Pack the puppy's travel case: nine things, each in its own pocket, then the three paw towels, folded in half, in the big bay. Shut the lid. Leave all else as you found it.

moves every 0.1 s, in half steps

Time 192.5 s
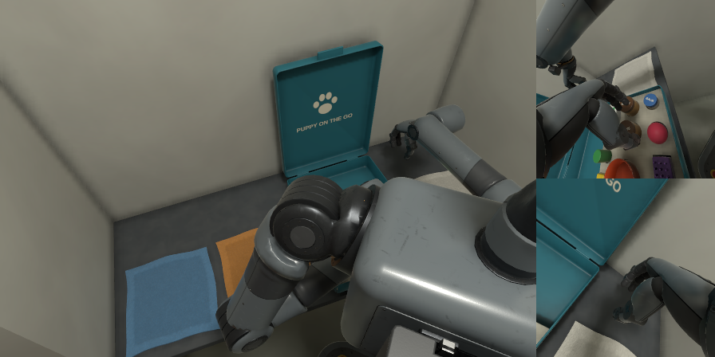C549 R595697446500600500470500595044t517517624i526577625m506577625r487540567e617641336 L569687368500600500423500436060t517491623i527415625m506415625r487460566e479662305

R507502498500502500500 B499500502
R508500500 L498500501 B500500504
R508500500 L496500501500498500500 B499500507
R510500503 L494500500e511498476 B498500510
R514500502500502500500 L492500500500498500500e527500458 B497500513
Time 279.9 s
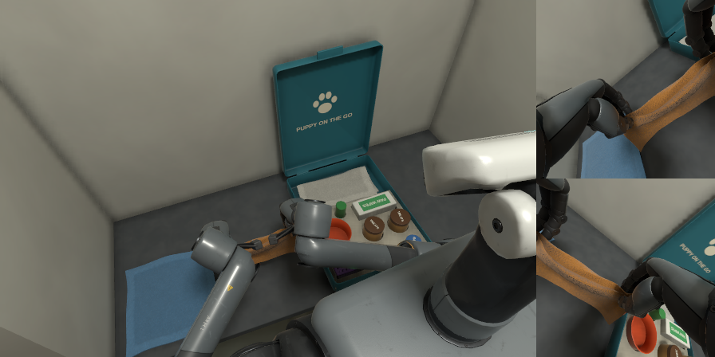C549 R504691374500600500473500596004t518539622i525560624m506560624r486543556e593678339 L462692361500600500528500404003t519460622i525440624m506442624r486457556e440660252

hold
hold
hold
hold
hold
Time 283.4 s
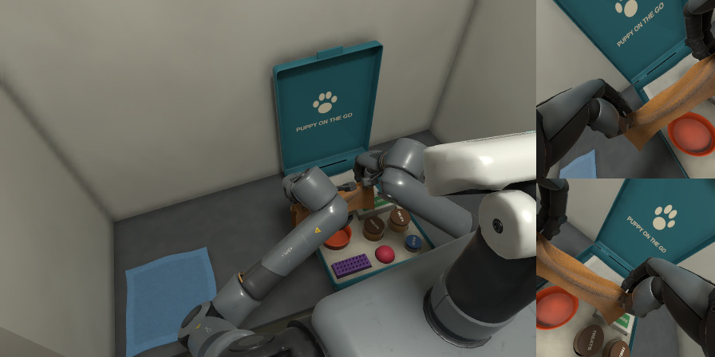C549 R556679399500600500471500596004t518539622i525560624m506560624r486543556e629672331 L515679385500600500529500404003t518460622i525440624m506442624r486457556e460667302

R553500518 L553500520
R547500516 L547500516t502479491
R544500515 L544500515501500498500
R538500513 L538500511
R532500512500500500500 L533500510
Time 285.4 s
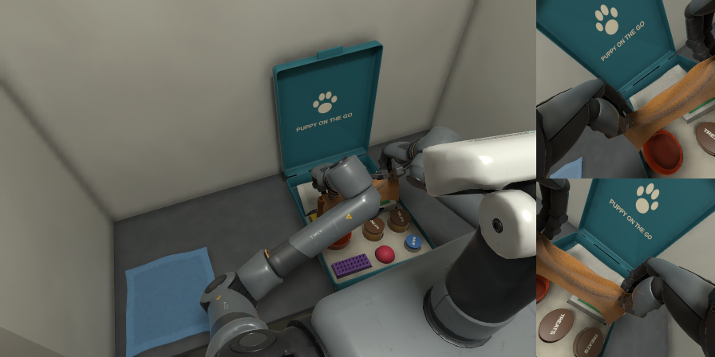C549 R573679406500600500470500595004t518539622i525560624m506559624r486543556e638669323 L532680391500600501530501405003t518460622i525440624m506442624r486457556e470663316

R500516500 L500516500
R502520501 L500520500
R502526501 L502526501
R502530501 L502530501498500499500
R501532504 L501534504
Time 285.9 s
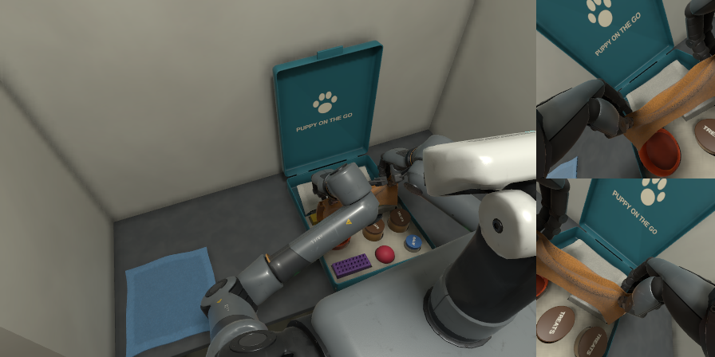C549 R574685406500600500470500595004t518539622i525560624m506559624r486543556e638669320 L532685392500600500530500405003t518460622i525440624m506442624r486457556e470664314

R500532508 L500534508
R496530513 L498528514
R494526519498500499500 L494524519498500499500
R492520527 L493520525
R490516533498498499500 L491516531498500499500
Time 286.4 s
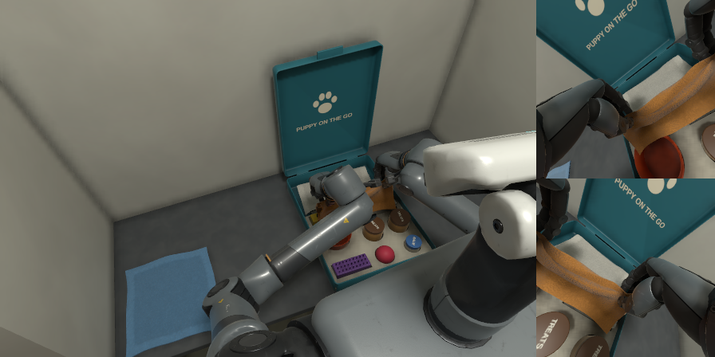C549 R572693411501600499470501595004t518539622i525560624m506559624r486543556e636670322 L531694397501600498530498405003t518460622i525440624m506442624r486457556e471665314

R490514534498498499500 L490514534498500499500e500488515
R490514534496500499500 L488516534496500499500
R488516534 L488516534496500499500
R490516534496500499500 L490516534497500497500
R490518533496500499500 L490518533497500497500
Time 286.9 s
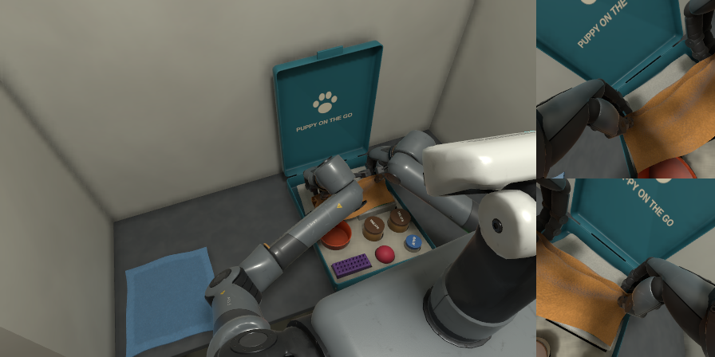C549 R569698421502600495469505595004t518539622i525560624m506559624r486543556e632671331 L528698406502600495530494405003t518461622i525440624m506442624r486457556e472662318

R490518533496500499500 L490518533496500499500
R491518531496500499500 L489518530496500499500
R492516527496500499500 L492516527496500499500
R493514523496500499500 L493514523496500499500
R494510519t502520492 L492512519
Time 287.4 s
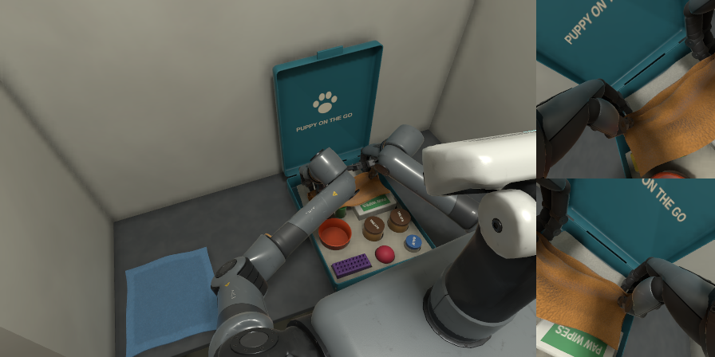C549 R567702428503600491469510595004t518539622i525560624m506559624r486543556e627670338 L525703414503599490530490405003t518461622i525440624m506442624r486457556e476659322

R496508513498500499500 L494508513499500498500m500511495
R495506509 L497506510
Ri499487495m500488494
R499500502
hold
hold
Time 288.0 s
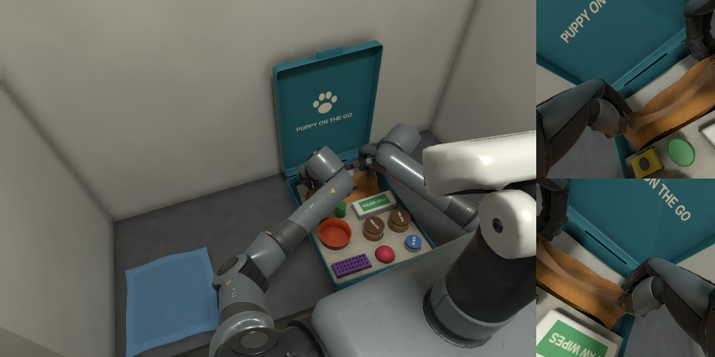C549 R566703430503599490469510595004t518539622i525560624m506559624r486543556e625670340 L525704416504599490530489405003t518461622i525440624m506442624r486457556e476659323

L500500500
R499502502498500499500 L499502502
R499506504 L498504506498500499500
R498508508496500499500 L498506508496500499500
R499506510 L498508508496500499500
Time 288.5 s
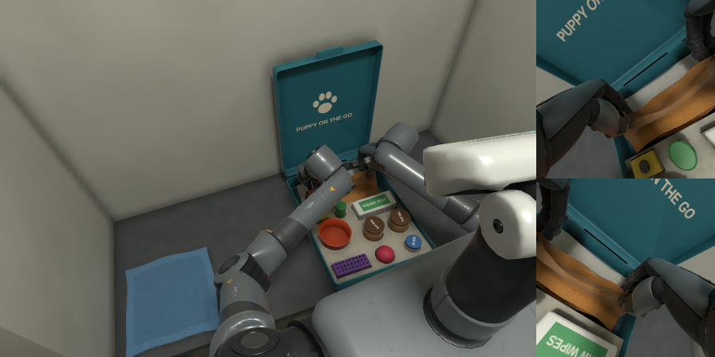C549 R566704431504599488469513594004t518539622i525560624m506559624r486543556e624670342 L525705417504599488530487405003t518461622i525441624m506442624r486457556e477658323

R498506508497500497500 L498508508496500499500
R498508508497502497500 L496508507496500499500
R498506508496502499500 L498506508
R498508508496500499500 L497508510496500499500
R498508508496500499500 L498508508
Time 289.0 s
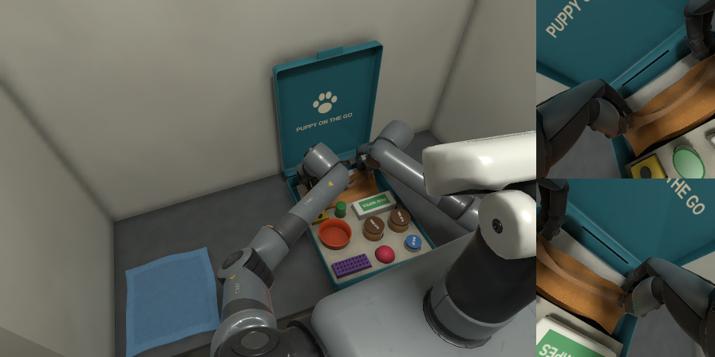C549 R565707433505599485470516594004t518539622i525560624m506559624r486543556e622669345 L524707419505599485530484406003t518461622i525441624m506443624r486457556e479656325

R500508508 L498508508496500499500
R498508508496500499500 L498508508
R498508508 L498508508496500499500
R498508506496500499500 L498510506
R500510506496500499500 L498508506496500499500i499513495
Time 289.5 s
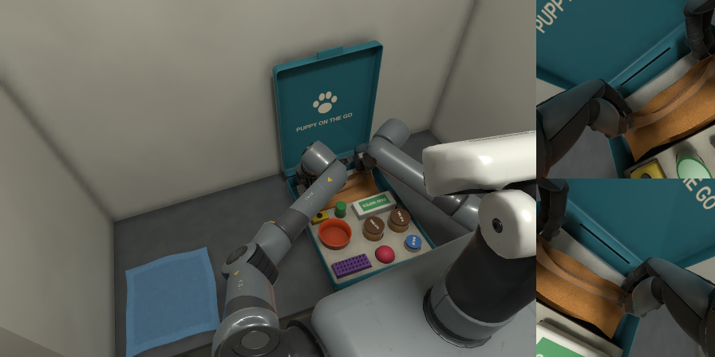C549 R565709435506598481471520593004t518539622i525560624m506559624r486543556e620668347 L523709421506598481530481406003t518461622i525441624m506443624r486457556e481655327

R500510506496500499500 L498510506
R498510506 L498510506496500499500
R498510506497500497500 L498510506
R498508506 L498508506496500499500
R498508506496500499500 L497510503
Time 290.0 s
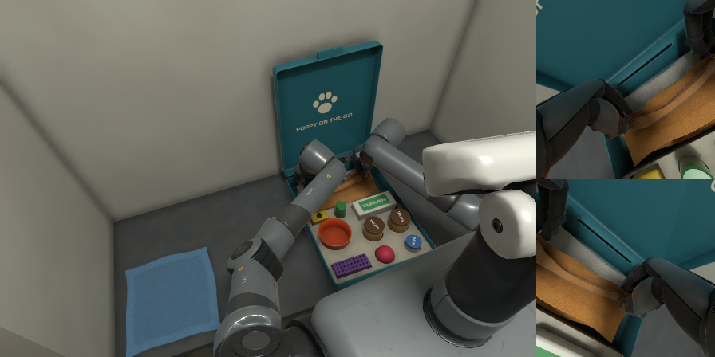C549 R564712437508597478471523593004t518539622i525560624m506559624r486543556e618668349 L523712422507597478529477407003t518461623i525441624m506443624r486457556e484653329

R498510506 L499510504498500499500
R499510504496500499500 L499510504496500499500
R499510504 L499508504
R499510504498500499500 L499508504498500499500
hold
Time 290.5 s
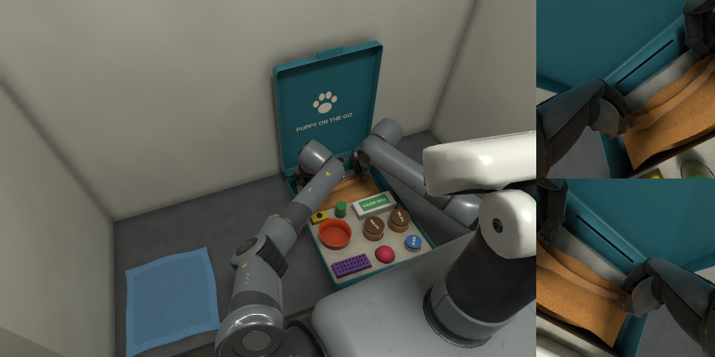C549 R564714438508597476471526592004t518539622i525560624m506559624r486543556e616667351 L522714423507597476529475408003t518461623i525441624m506443624r486457556e487652330

L499502502
hold
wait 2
Rt501516494i499490497m500491496r500500502 Lt501483493i499510497m500508496r500500502
Rt500505498i500496499m500497498r500499505 Lt499495498i500503499m500501499r500501505
Rt499495501i500502500m500503500r501496507 Lt499505500i500498500m500496500r500504507
